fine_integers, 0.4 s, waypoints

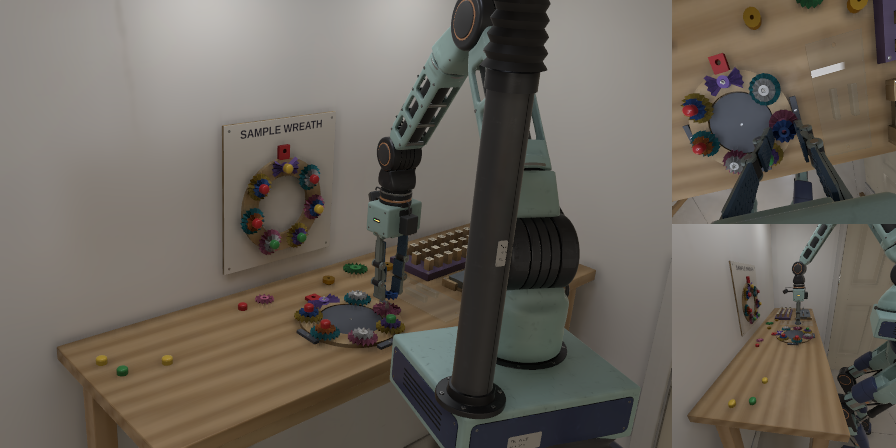R 473 1 845, -1 0 -100, 36 -93 0, 37. Base. Camera -780 593 1490, 88 -33 -35, -33 -94 5
47313,127,84544,-30858,-5776,98,3701,0,0,0

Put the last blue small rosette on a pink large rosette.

47348,178,82850,-30870,-5779,86,3249,0,2,1
